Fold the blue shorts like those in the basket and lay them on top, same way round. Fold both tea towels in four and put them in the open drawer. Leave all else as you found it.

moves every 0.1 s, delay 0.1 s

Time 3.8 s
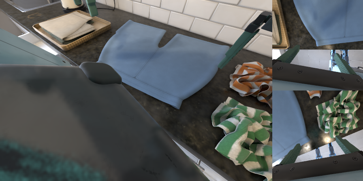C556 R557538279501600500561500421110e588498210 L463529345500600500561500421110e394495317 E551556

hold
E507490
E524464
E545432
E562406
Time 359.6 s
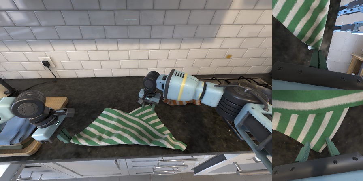C542 R520625346500600500409500540044e582562302 L427615296518597486499486401002e359548255 E500542

R500505499
hold
R500505499500500501496
hold
hold
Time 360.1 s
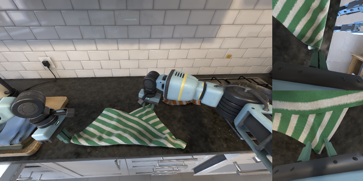C542 R520625346499600501408499540040e583562302 L427615296518597487499486401002e359548255 E500542

hold
R500505499499500500496
hold
R500506500
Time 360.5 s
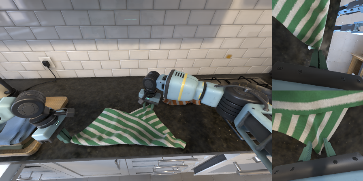C542 R520625346500600500408500540036e582562302 L427615296518597487499486401002e359548254 E500542

hold
R500506500500500500495
hold
R500506499
hold
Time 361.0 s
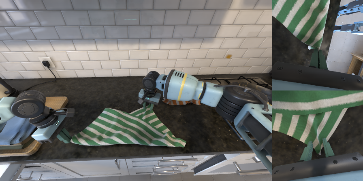C542 R520625346500600500408500540031e582562302 L427615296518597487499487401002e359548255 E500542

R500506499500500500495
hold
hold
hold
R500507499499499500496
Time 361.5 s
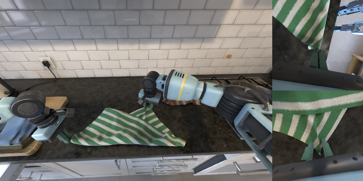C542 R520625346500600501408500540027e582562302 L427615296518597487499487401002e359548255 E500542

hold
hold
hold
R500507499500500500495
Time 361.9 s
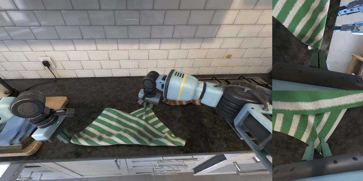C542 R520625346500600500408500540023e582562302 L427615296518597487499487401002e359548255 E500542

hold
hold
hold
R500508499499500500495
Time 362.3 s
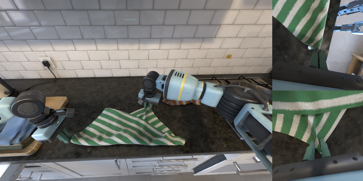C542 R520625346500600501408500540019e582562302 L427615296518597487499487401002e359548255 E500542

hold
hold
hold
R501508499499500500495
hold
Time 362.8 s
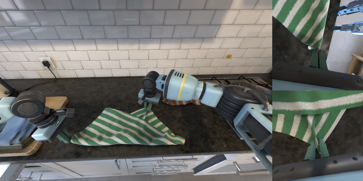C542 R520625346500600500408500540009e582562302 L427615296518597487499487401002e359548255 E500542

hold
R501508499500500500500
R501507499500500500497
hold
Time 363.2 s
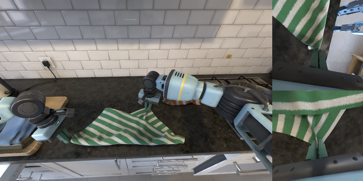C542 R520625346500600501408499540004e582562302 L427615296518597487499487401002e359548255 E500542

R500507500499500500504
hold
R501507499500500500495
hold
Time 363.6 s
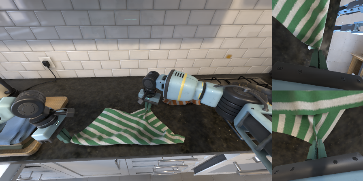C542 R520625346500600501408499540004e582562302 L427615296518597487499487401002e359548255 E500542

hold
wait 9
R500504499499500499500 L501499502500502500500
R500501498 L502497504501503500500
R499497498498500500500 L502494505501503500500
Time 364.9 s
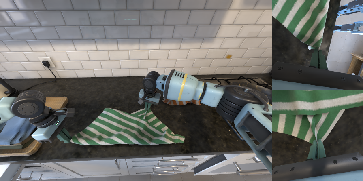C542 R520625346500600501408500540002e582562302 L427614296518598486497487401002e359548255 E500542

R499491498499501500500e500492501 L502492505502504500500
R500486499501502502500 L502490507504506500500
R502482499503503504500 L502488509506507499500
R504479498504504505500 L502484512506507498500
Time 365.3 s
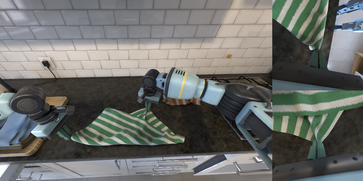C542 R520620345498600501409498541002e585559302 L428610299517598490490492401002e360547256 E500542

R506474498504504505500 L502480514507507498500
R508470498504504505500 L502477515507508498500
R510468498504504505500 L502475516507508498500
R510466498504504505500 L502472518507508498500
